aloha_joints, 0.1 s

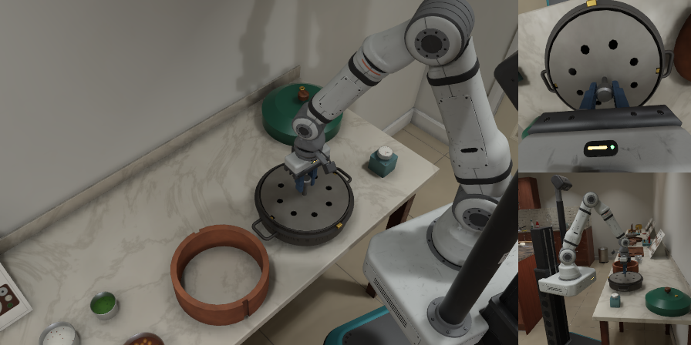R joints -37 23 128 -1 30 26, 384 243 117, 0 -1 -100, -20 98 -1, 28. Torso joints 520. Base. Camera -339 706 1128, 60 -27 -75, -42 -91 0
[-0.647, 0.401, 2.226, -0.014, 0.522, 0.462, 0.25, 0.520, 0.000, 0.000, 0.000]

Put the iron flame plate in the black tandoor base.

[-0.646, 0.406, 2.229, -0.014, 0.514, 0.461, 0.01, 0.521, 0.000, 0.000, 0.000]
